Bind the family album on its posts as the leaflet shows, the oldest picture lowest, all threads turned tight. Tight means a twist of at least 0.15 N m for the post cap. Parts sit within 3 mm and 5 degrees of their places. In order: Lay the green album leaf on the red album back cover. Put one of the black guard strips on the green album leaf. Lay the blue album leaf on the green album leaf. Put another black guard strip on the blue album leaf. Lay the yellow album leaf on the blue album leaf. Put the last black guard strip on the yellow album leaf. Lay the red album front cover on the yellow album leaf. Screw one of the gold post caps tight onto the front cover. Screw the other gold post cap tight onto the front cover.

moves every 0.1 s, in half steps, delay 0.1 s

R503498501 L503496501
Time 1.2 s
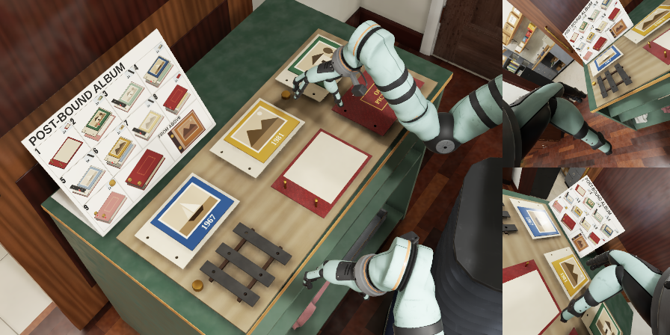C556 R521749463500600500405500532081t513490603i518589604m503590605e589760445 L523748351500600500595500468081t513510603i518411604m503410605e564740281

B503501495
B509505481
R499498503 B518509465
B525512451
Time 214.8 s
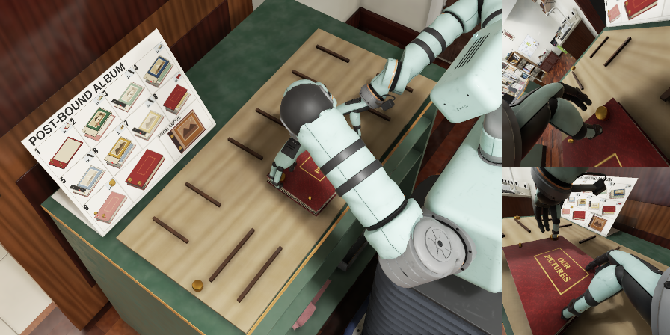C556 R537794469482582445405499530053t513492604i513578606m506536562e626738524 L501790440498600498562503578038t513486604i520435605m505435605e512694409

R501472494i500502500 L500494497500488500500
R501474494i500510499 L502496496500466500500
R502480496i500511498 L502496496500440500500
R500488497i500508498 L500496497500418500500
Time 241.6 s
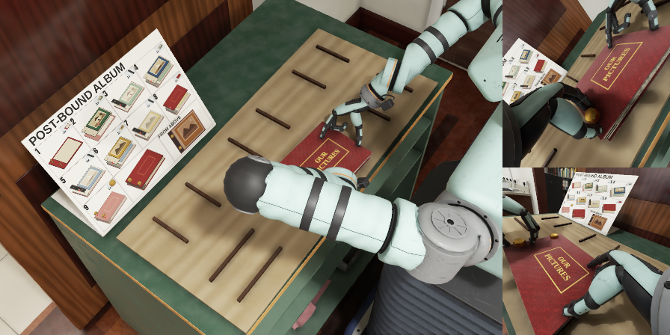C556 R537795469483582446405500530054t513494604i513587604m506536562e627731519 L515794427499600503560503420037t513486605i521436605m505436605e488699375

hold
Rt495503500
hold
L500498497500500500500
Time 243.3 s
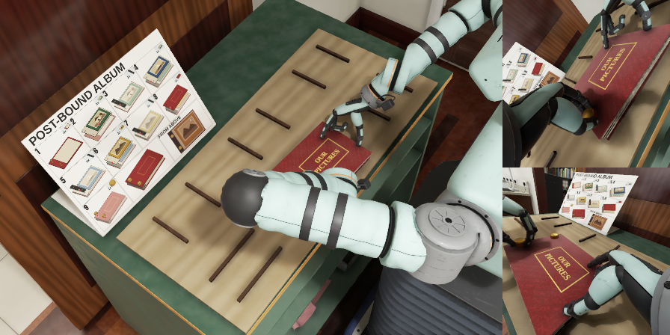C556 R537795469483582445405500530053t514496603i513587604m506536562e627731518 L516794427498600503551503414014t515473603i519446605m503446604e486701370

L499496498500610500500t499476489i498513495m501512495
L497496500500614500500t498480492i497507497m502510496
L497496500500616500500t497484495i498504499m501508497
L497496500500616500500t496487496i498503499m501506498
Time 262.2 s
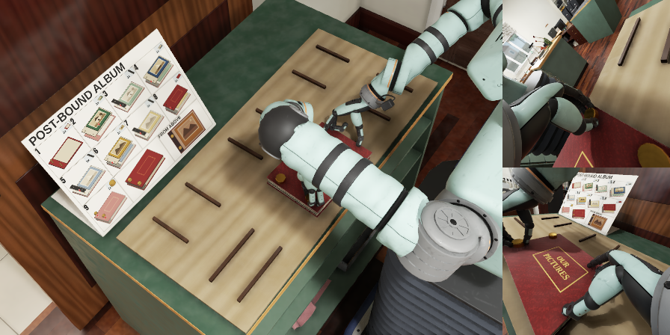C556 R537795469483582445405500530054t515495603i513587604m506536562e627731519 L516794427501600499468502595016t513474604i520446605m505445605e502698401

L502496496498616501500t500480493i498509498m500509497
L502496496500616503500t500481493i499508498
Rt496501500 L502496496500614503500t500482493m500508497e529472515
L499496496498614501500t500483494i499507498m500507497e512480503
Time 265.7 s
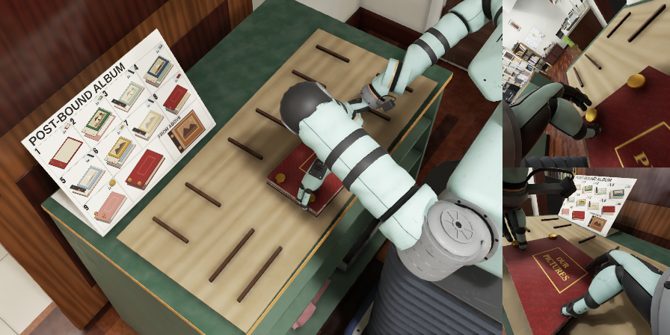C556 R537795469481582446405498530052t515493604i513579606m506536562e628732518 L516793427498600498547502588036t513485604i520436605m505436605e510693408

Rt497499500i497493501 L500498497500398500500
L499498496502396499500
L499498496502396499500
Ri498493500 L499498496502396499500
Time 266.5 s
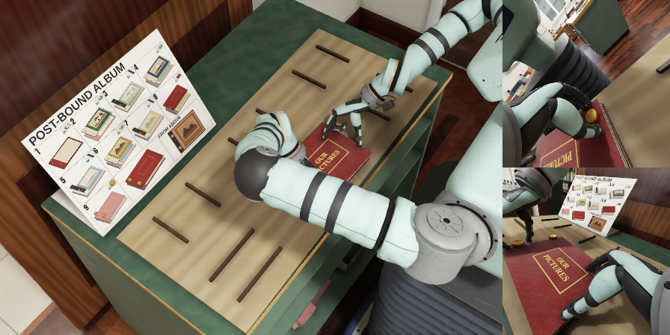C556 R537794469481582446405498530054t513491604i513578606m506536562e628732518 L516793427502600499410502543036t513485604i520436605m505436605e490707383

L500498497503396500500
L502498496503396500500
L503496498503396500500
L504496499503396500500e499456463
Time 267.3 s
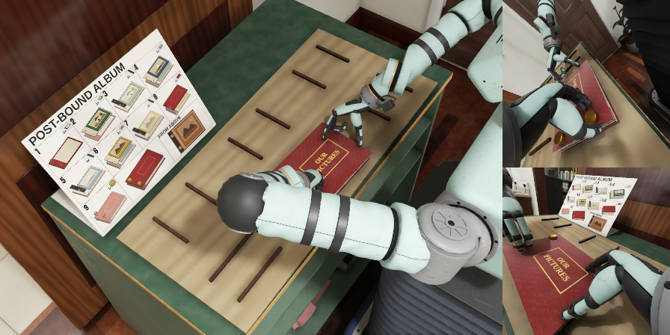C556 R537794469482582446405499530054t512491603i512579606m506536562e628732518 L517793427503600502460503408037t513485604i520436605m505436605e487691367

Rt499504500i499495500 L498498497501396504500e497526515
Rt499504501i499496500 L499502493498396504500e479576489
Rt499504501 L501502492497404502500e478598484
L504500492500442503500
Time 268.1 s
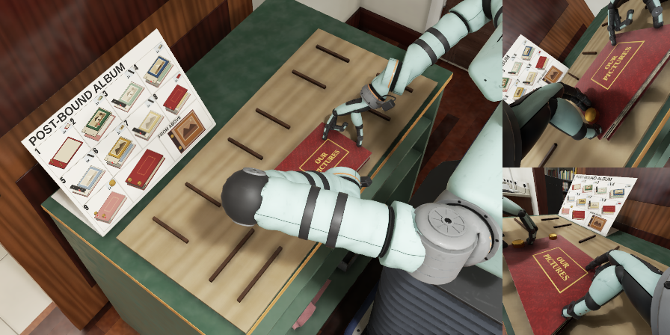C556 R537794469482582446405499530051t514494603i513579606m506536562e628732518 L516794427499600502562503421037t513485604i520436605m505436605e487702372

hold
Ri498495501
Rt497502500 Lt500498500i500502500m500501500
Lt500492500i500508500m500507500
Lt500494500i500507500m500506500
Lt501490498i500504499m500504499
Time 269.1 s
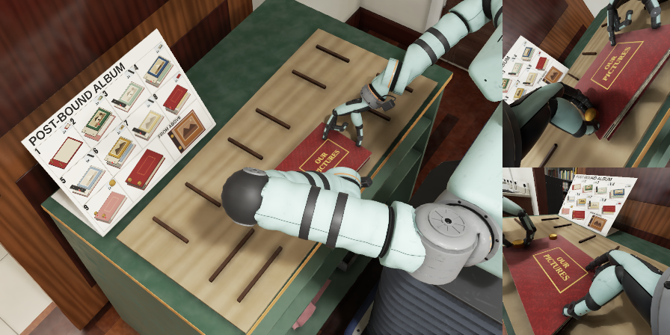C556 R537794469482582446405499530050t514495603i513579606m506536562e628732518 L516794427498600502561503421022t513478604i520444605m505443605e487702372

L502498499500502500500t501489497i499505498m500505498
Rt500501500 L502498499500518500500t503472489i498513495m499512494
L500498497500538500500t505461480i497519492m499517491
Rt501501500 L500496497500570500500t504465482
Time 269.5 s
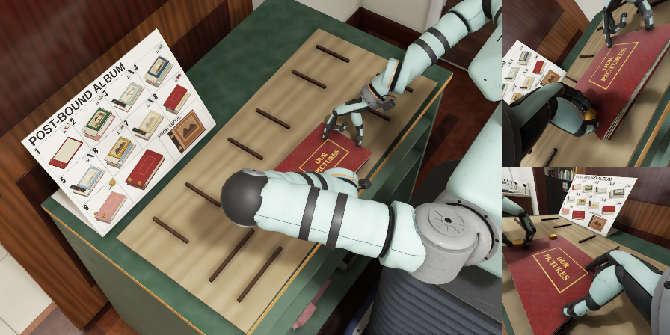C556 R537794469482582446405499530050t514495603i513579606m506536562e628732518 L516794427498600502553503415017t513475603i519446605m505446604e486702371

Rt501501500 L500496500500598500500t504465482i498520492m500517492e498458461
Rt502501500 L500494500500612500500t504467483i499519492
Rt499499501 L500494500500614500500t504469485i499517494m499515493
Rt498497501 L500496500500614500500t503472488i499514495m498513494
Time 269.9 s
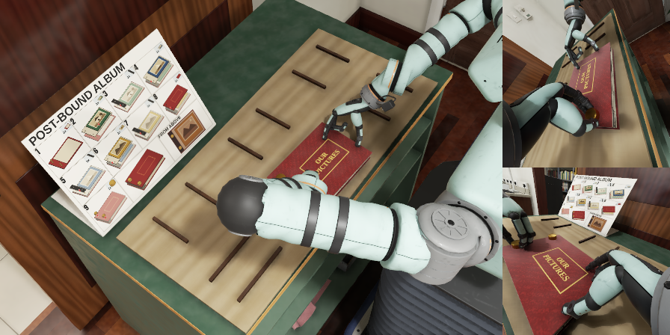C556 R537794469481582446405498531049t516496603i513578606m506536562e628732518 L516794427500600503482503402016t513475604i519447605m507446604e486695364

Rt497496501 L499496498500614500500t502477491i499511497m498510496
L499496498498614501500t501480493i500510497m499509496e502524532
L499496498498614501500t501483494i499509497m499508497
L500496500498614501500t501485496i499508498m500507497
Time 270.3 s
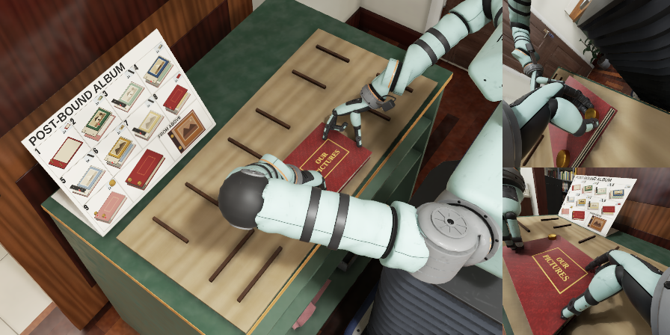C556 R537794469481582446405498531053t514492604i513578606m506536562e628732518 L516794427501600502413502451016t513475604i520446605m505446605e486696367

Rt498499500 L500496500498614501500t501487496
L500496500498612501500e538506595
L500496500498612501500
Ri498498500 L500496500498614501500t502485495i499509497
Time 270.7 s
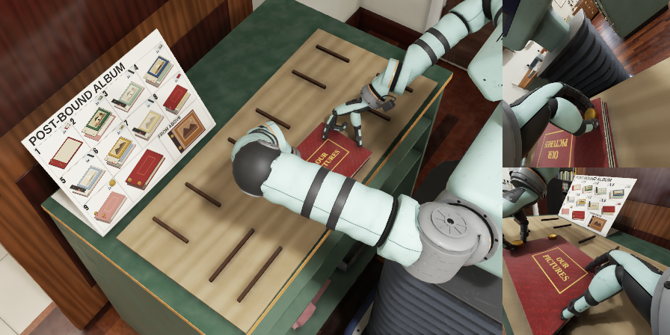C556 R537795469481582446405498530054t513491604i513578606m506536562e628732518 L516794427502600500406502535017t512475604i520446605m505445605e491700384

L500496500498614501500t502483495i499510497m499509496
Rt498501500 L502496499500612503500t502483494
L502496499500612503500t502482494m500509496
L502496499498614501500e563470555
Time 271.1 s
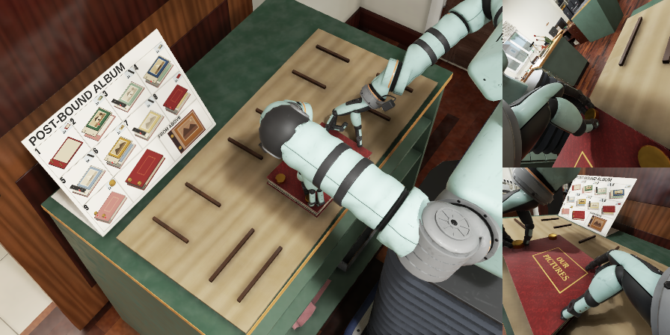C556 R537794469481582446405499530054t513491604i513579606m506536562e628732518 L516794427501600499467502594017t513475604i521446605m504446605e503698401

L502496499498612501500i498510497
L500494497500612503500e542466525
L500494497501612502500e519476508
L500496497500612500500e511478501
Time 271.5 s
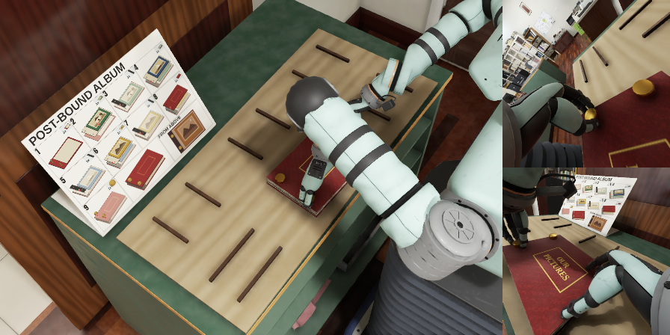C556 R537794469482582446405499530054t513492604i513579606m506536562e628732518 L516794427498600498551502586017t513476604i520446605m506446605e514691410

L502496496498608501500t502483495i498509497m499508497e510478500
Rt497501499i498496500 L503496498500568500500
Rt497502500 L503494498500524500500t502484495m499507497
Rt497503500 Lt501485495i499509497m500507497
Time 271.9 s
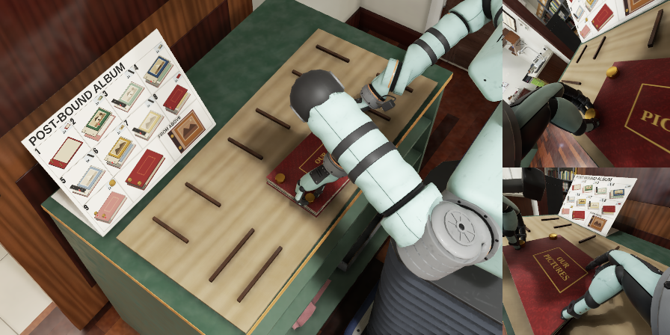C556 R537794469482582446405499530054t513491603i513579606m506536562e628732518 L516794427497600499592503539017t514475604i520445605m505446605e516687410

Rt498504501
Rt498505501i499495501 Lt500486495
Rt498506501
Ri499494501
Rt498506501 L500492500t500483494i498510497m500508497
Rt498505500 Lt500482493i498511496m500508496
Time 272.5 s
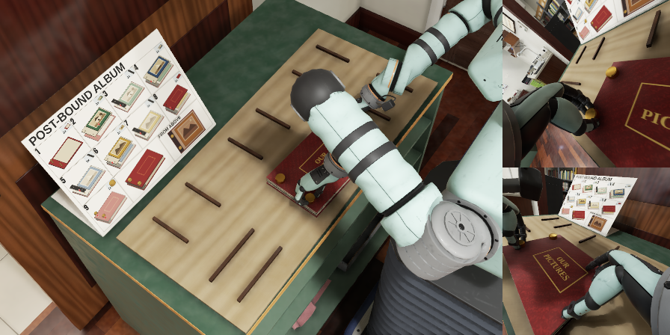C556 R537794469482582446405499530053t513492603i513579606m506536562e628732518 L516794427497600499592503539017t514476604i520445605m505446605e516687410

Rt498504500 Lt500481493m500509496
hold
Lt501480493i499512496
Rt497502500 Lt501484495i499509498m500508497
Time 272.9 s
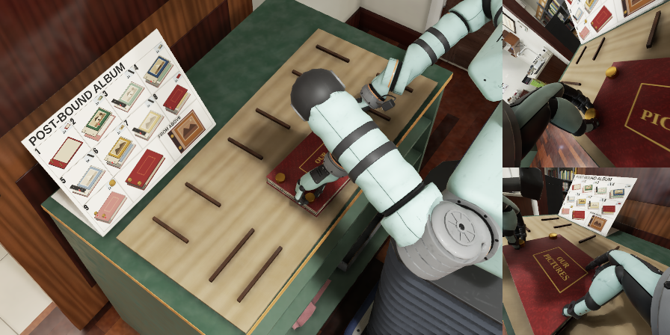C556 R537794469482582446405499530050t513495603i513579606m506536562e628732518 L516794427497600499592503539017t513475604i520446605m505446605e516687410

Lt500494498i499503499m500503499
Lt500501500i499499500m500499500
Lt500501500i499499500
Lt500501500i500498500m500499500
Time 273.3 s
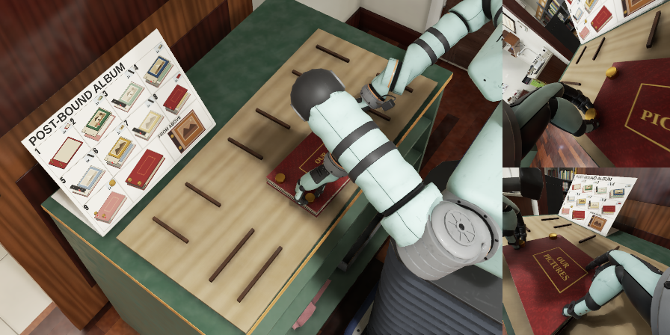C556 R537794469482582446405499530050t514495603i513579606m506536562e628732518 L516794427497600499592503539019t513477604i520445605m506445605e516687410

Lt500502500i500498500m500499500
Lt500505500i500495500m500495500
L500498497t500508500i500493500m500492499
Lt500506500
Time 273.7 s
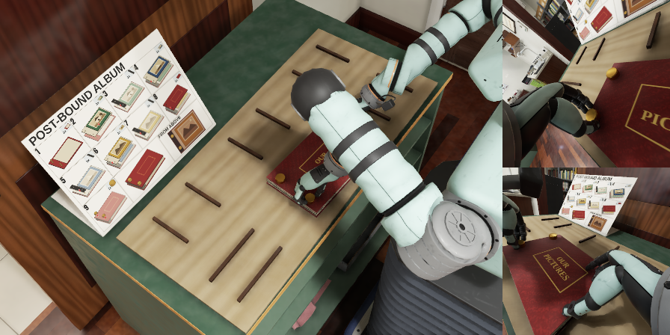C556 R537794469482582446405499530050t514495603i513579606m506536562e628732518 L516793427497600499592503539025t513479604i520442605m506442606e516686410

Ri498494501 Li500497500m500496500
Rt498502500 Lm500499500
hold
Rt499502500
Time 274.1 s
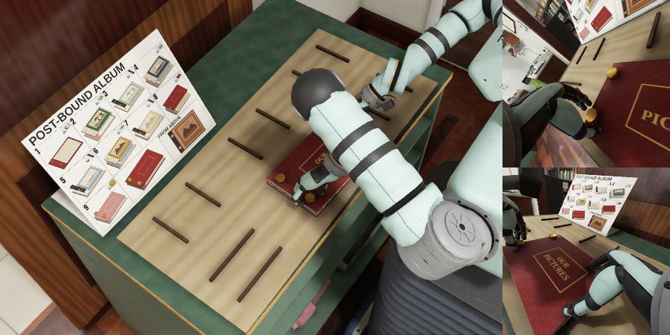C556 R537794469482582446405499530050t514495603i513579607m506536562e628732518 L516793427497600499592503539036t513485604i520436605m506435605e516686410

Rt499501499
Rt500501500i498495500
Rt501501500i498496500
Rt503501501i498497500 L500498497500498500500
Rt502501500 L500496497502486499500
Rt500499500 L500494500502468499500
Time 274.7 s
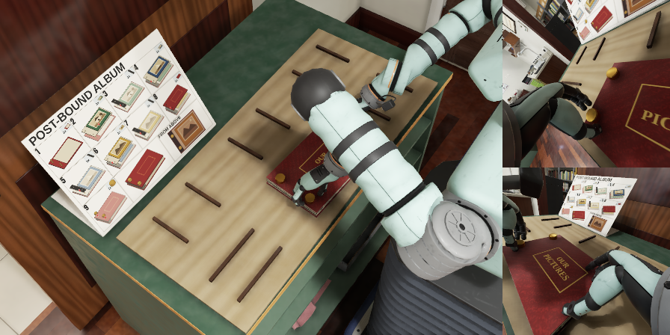C556 R537794469482582446405498530049t515496603i513579606m506536562e628732518 L516793427497600499592503539037t513485604i520436605m506436605e516686410

Rt497497501i498497500 L499496498500440500500
L499498498500412500500
Rt498497500 L499498498500402500500
Rt497498499 L499498498502400499500
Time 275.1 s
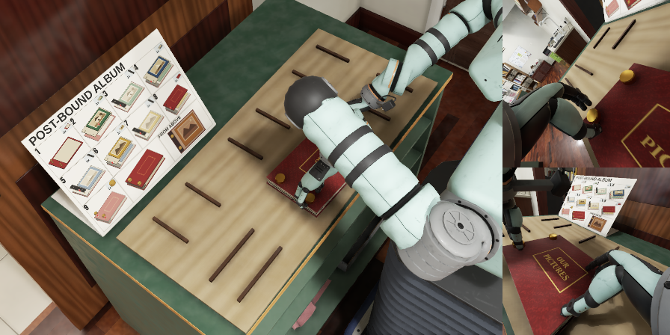C556 R537795469481582446405498530052t515493604i513579606m506536562e628732518 L516793427498600499566503575037t513485604i520436605m506436605e513691409

L500498497502398499500
L499498496500398500500
Rt497499500 L499498496500400500500
L499498498502400499500
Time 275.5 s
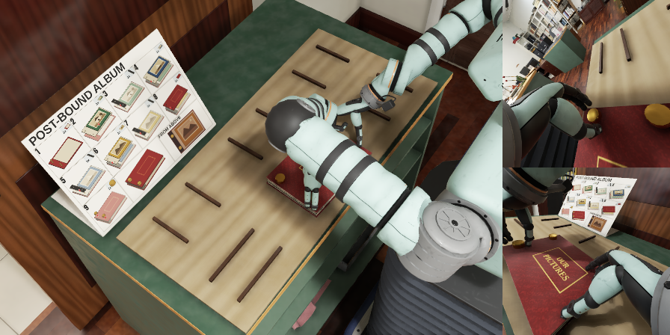C556 R537794469481582446405498530053t514492604i513579606m506536562e628732518 L516793427499600498493502600037t513485604i520436605m506436605e504699403

L498498497502400499500
L499500496502400499500
L499500496502400499500
Rt498501499 L500498497502398499500
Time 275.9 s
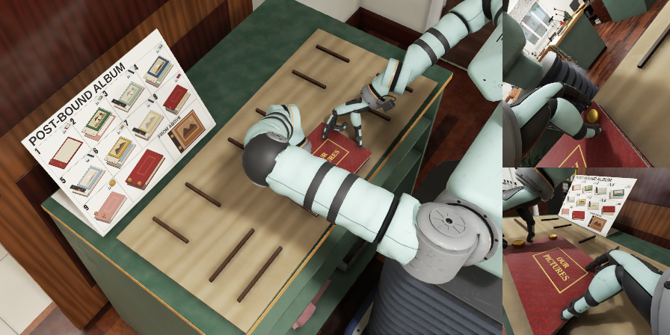C556 R537794469481582446405498530054t513491604i513579606m506536562e628732518 L516793427501600498425502566037t513485604i520436605m506436605e493705389

L500498497503398500500
L502498496503400500500
Rt498502500 L502498496502398499500
Rt499504501i499496500 L500498497503398498500
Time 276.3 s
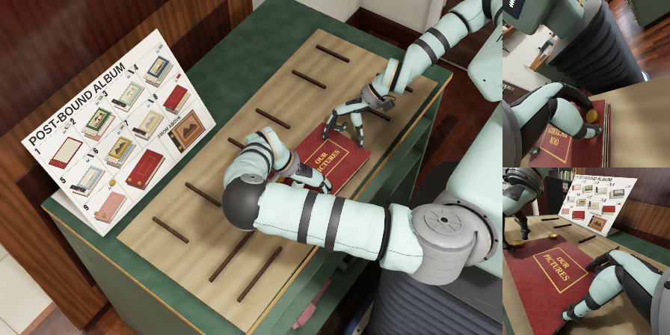C556 R537794469482582446405499530055t512490603i513579606m506536562e628732518 L516793427501600500400501494037t513485604i520436605m506436605e486708370

Rt499505501 L502500499503400500500e494470446
Rt499506502 L504500499503404500500
Rt499506501i499495501 L504498499503438500500
Rt499506501 L504496499503478500500
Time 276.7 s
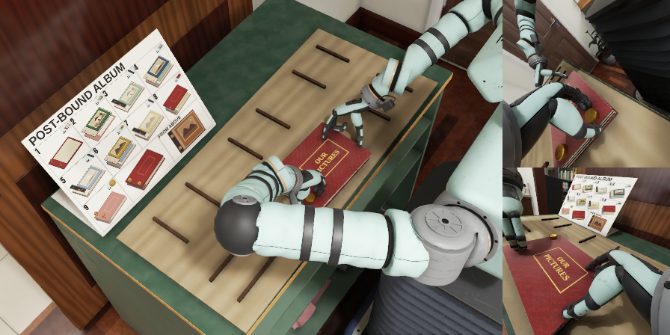C556 R537794469482582446405499530053t513492603i513579606m506536562e628732518 L515793427501600501432502426037t513485604i520436605m506436605e484701359

Ri499494501
Rt498504500
Rt498503500i499493501
hold
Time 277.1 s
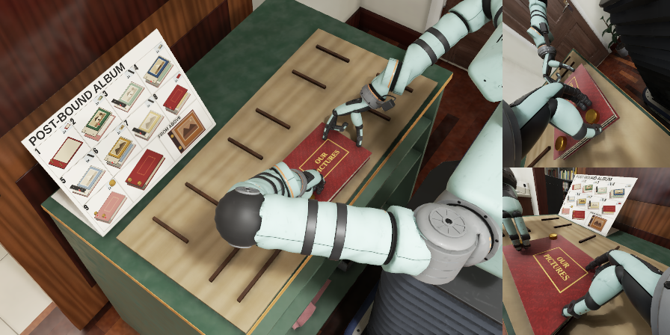C556 R537794469482582446405499530051t514494604i513579606m506536562e628732518 L516793427501600502440503420037t513485604i520436605m506436605e485698360

hold
L503500500
Rt497502500
Ri499494501
Ri499495501
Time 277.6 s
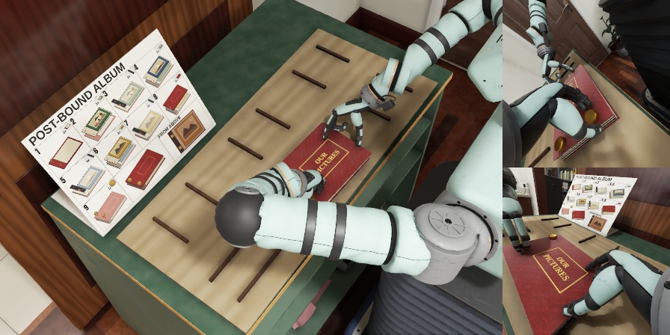C556 R537794469482582446405499530050t514495604i513579607m506536562e628732518 L516794427501600502440503420037t513485604i520436605m506436605e485698360

Ri499495500
hold
Rt497501499i499496500
Lt500495500i500505500m500505500
Rt497502500 L499498498t500490500i500511500m500510500
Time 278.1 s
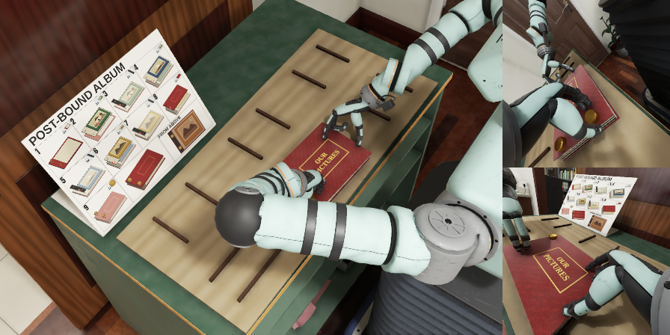C556 R537794469482582446405499530050t514495603i513579606m506536562e628732518 L516794427501600502440503420036t513485604i520436605m506436605e485698360

Rt499502501 Lt500489500i500511500m500512500
Lt500492499i500504499m500504499
Lt502479492i499510496m499509496
Rt499501500 Lt504465483i498517493m499515492
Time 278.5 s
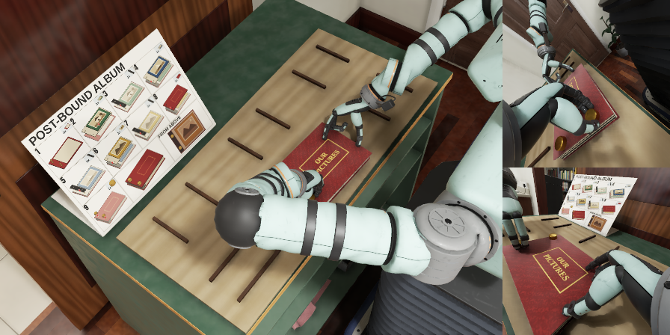C556 R537794469482582446405499530050t514495604i513579606m506536562e628732518 L516794427501600502440503420020t513477604i520445605m506444605e485698360

Rt500501500i499495501 Lt505463479i497519492m499518491
Lt505463480i497519492m499519491
Rt501501500 L501494502500510500500
Rt501501500 L501494502500528500500t504465481i497518493
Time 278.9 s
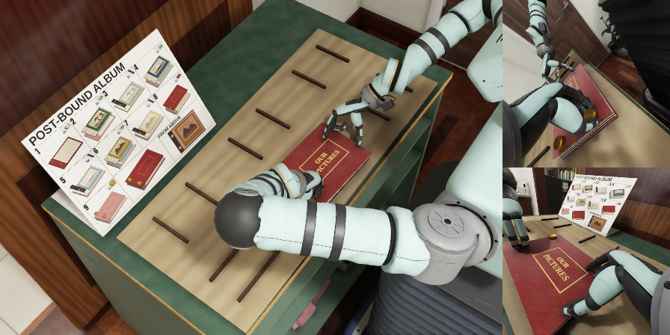C556 R537794469482582446405499530049t514495604i513578607m506536562e628732518 L516794427501600502439503421015t514474604i521448604m505445604e485699360

Rt502501500 L501494502500552500500t503467483i495515494m500516493
Rt502501500i499497500 L501494502500584500500t502471485i495513495m501514494
Rt498497501 L501494502500604500500t501474488i497512496m502512495
Rt497496501i499498500 L501494502500610500500t500476490m502511496
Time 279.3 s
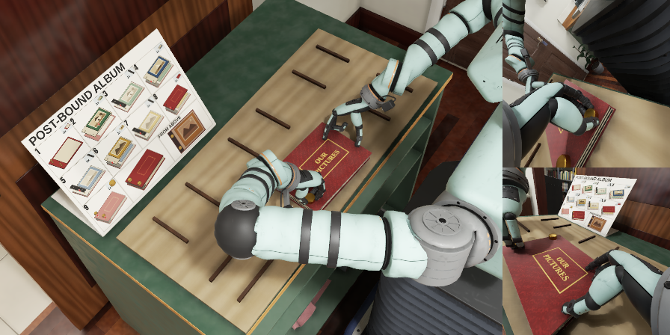C556 R537794469481582446405498531048t516496604i513578606m506536562e628732518 L515794426502600501409502460015t515474604i519447605m503446604e484707360

L502494503498612501500t499477491i499512496
Rt498498500 L504494502498612501500t498478491i498511496m500511495
Ri499499500 L503494500498610501500t498480492i498510497m500510496e543484604
Rt498499500 L503494500498610501500i498509497m500509496
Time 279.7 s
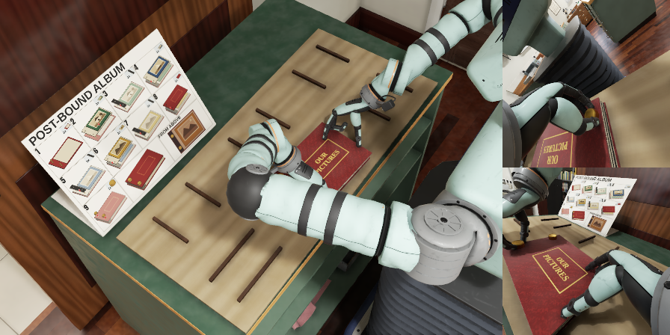C556 R537794469481582446405498531052t514492604i513578606m506536562e628733518 L515794427502600500409502541015t515474604i520447605m505445605e488709378

Rt498499500 L504494502498612501500i498510497m500510496
L503494500500612503500t499479492
L503494500500612503500t499478491i498511496m500511495
Rt498500500i499499500 L503494500498612501500
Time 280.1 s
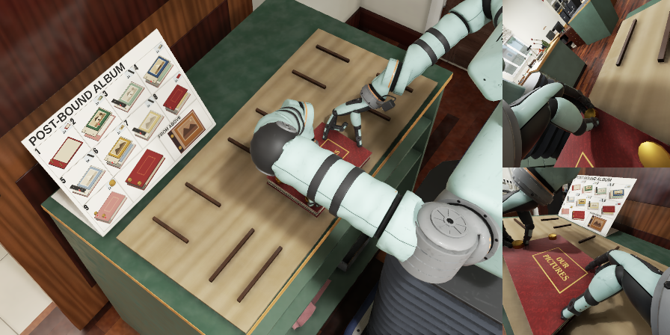C556 R537794469481582446405498531053t513492604i513579606m506536562e628732518 L515794427501600499470501596016t514474604i520447605m505445605e498704396

L502494499498612501500
L502494499500612503500t497477490i498512495
L503494498500590503500t497476490i498512496m500511495
L502494496498546501500i498513496m500512495
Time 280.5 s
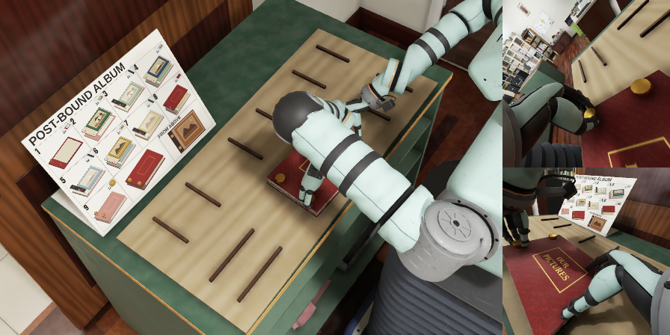C556 R537794469481582446405499531053t513492604i513579606m506536562e628732518 L516794427498600499550502587015t516474604i520446605m505446605e508696406

L500494497t496474489i498514495
Ri498498500 L499494498500504500500
Lt494475489i499514495
Lt494476489
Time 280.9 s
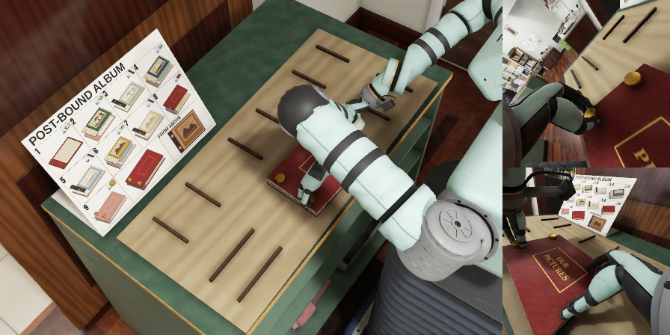C556 R537794469481582446405499531053t513492604i513579606m506536562e628732518 L516794427498600498560503580015t517474604i519446605m506446605e511694408

Rt497500499
Lt493477490i498513495m499511495
L500492497i498512496
L500490497t492478491m500510496
hold
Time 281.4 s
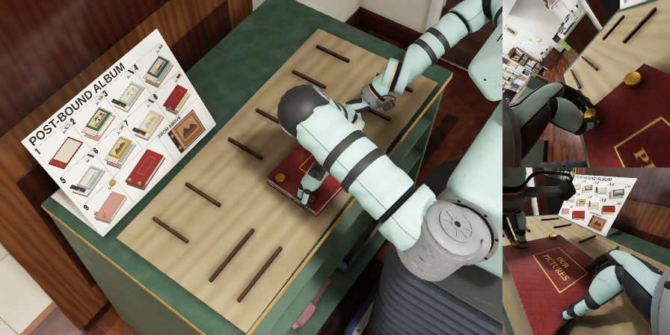C556 R537794469482582446405499530054t513491603i513579606m506536562e628732518 L516794427498600498560503580015t516474604i520446605m505446605e511693408

Rt498502500i498498500
Rt498503501 L499494496
Rt498504501 Lt492479491i499511496m499509496
Rt498505501i498497500 L500494497500512500500i499510497
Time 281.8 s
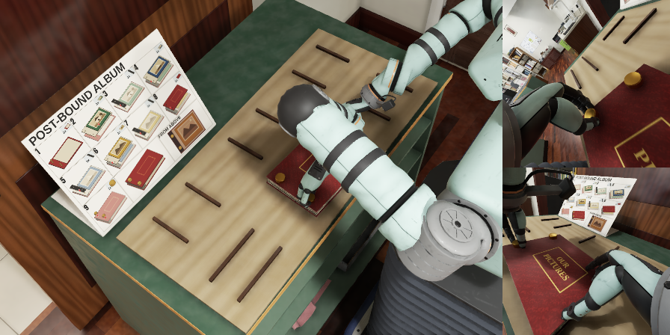C556 R537794469481582446405499530054t513491603i513579606m506536562e628732518 L516794427498600498560503580016t515475604i520447605m506446605e511693408

Rt498506501 L500494497500532500500t492479491
Rt498507501 L502494496500538500500
Rt498505500i498496500 L502494496500524500500
hold
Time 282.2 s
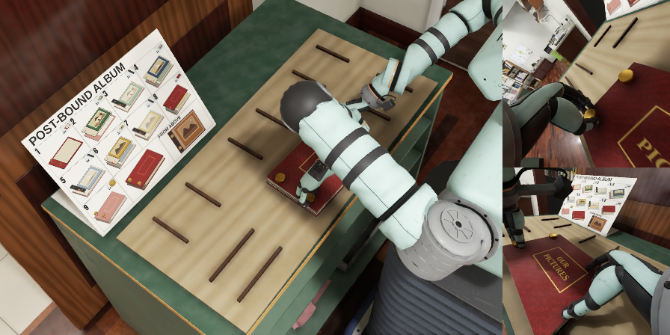C556 R537794469482582446405499530053t513492603i513579606m506536562e628732518 L516794427498600499573502568016t514474604i520447605m504446605e512691408

Ri498495501
hold
Ri498494501
Lt495484494i499508497m500508496
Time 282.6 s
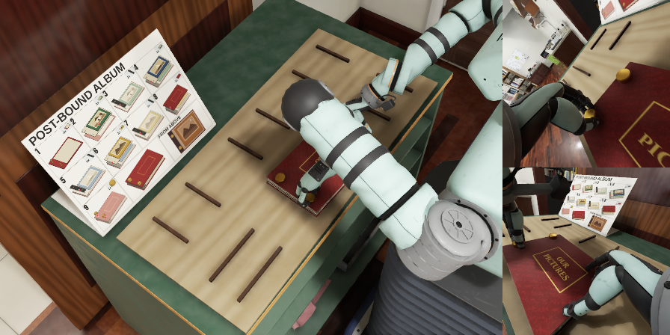C556 R537794469482582446405499530050t513495603i513579606m506536562e628732518 L516794427498600499575502566016t515474604i520447605m504446605e512691409

Lt497494498i499503499m500503499
Rt497502500 Lt500501500i500499500m500499500
Rt498502500i498495500 Li500499500
Lt499501500i500498500m500498500
Lt499501500i500498500m500498500
Lt499505500i500495500m500495500
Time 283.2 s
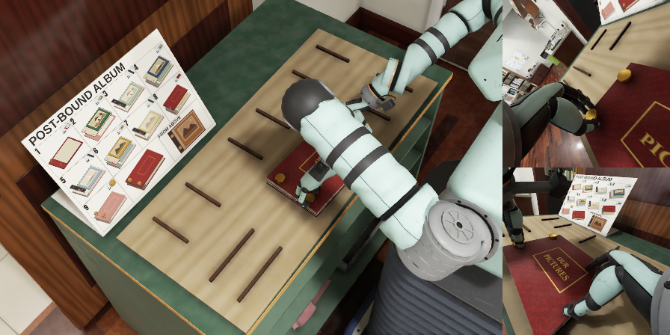C556 R537794469482582446405499530050t513495603i513579606m506536562e628732518 L516793427498600499575503566021t515477604i521444605m504443605e512690408

Lt499512500i500490500m501490500
Rt499502501 Lt499515500i500486500m501485500
Rt500502500i498494501 Lt499512500m501489500
hold
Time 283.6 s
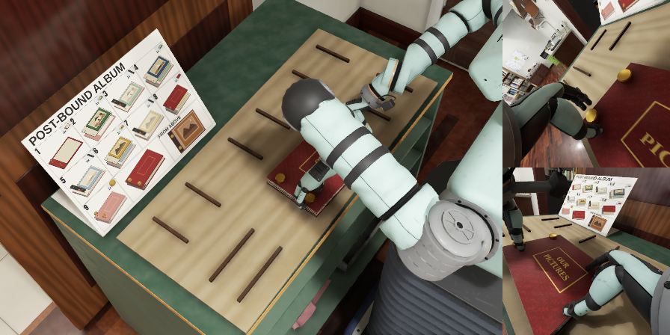C556 R537794469482582446405499530050t514495603i513579606m506536562e628732518 L516793427498600499576503565044t514489605i521432606m505431605e512690408

Rt500501500i498494501
Rt501501500
Rt502500500
Ri498495500
Rt499497501i498496500
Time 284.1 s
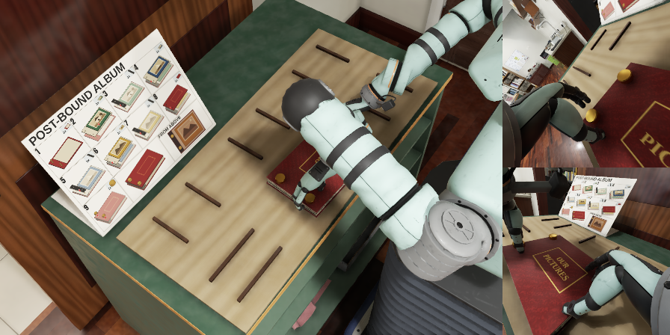C556 R537794469481582446405498530048t515496603i513578607m506536562e628732518 L516793427498600499576503565052t513493604i521429605m505428605e512690408

Rt497496501
Ri498497500
Rt497498500
R503500498 L500494497
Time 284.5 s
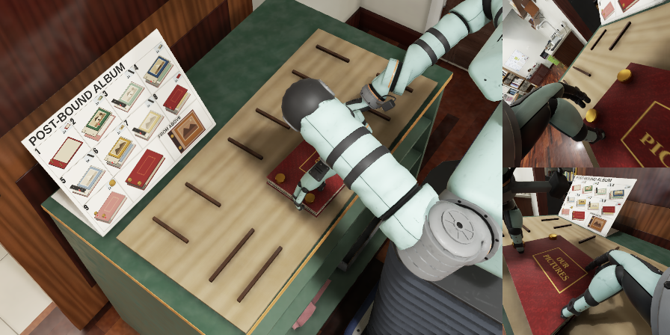C556 R537794469481582446405498530052t514492604i513578606m506536562e628732518 L516793427498600499576503565053t513493604i521429605m505428605e512690408

R503496500 L500488497
R505488506 L496480495500494500500
R508480514 L491474492500488500500
R511472524t501500500i501505499 L482468484500470500500
